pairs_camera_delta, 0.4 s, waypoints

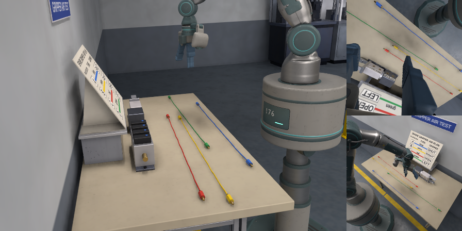R 76 -233 1489, 5 94 33, 48 27 -83, 90. Base. Camera 554, -4 -94 -33

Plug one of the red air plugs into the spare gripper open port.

position x=+2 y=+61 z=+22 rotation rx=-0.2 ry=+4.4 rz=+1.3 | base forward=+0 left=+0 turn_left=+0.0
